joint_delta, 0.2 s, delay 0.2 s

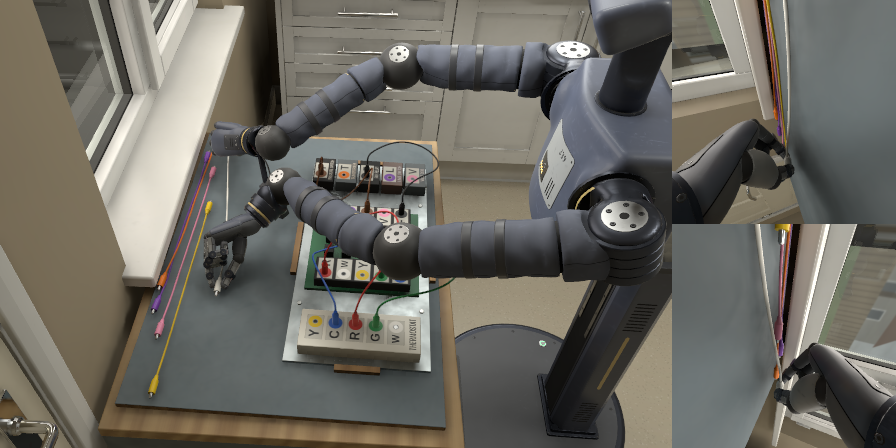R joints 86 12 -116 47 34 -64 34, 779 -278 42, 14 -84 -53, 99 16 0, 0, tips 14 38 125, 15 60 127, 6 45 63, -10 43 56, -22 41 51. L joints 74 -3 -89 43 13 -88 31, 720 134 33, 3 85 -53, -100 4 0, 0, tips 15 -38 125, 16 -61 126, 6 -45 64, -10 -42 58, -22 -41 52. Torso joints 631. Base. Camera 445 889 977, 5 -70 -71, -100 -8 1

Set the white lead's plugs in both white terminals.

R500500500499500500500500t502512496i502487496m500500501r500500500l501500501 L495495499489497508503500t501490497i501511497m500500500r500500500l501500500 B500500500
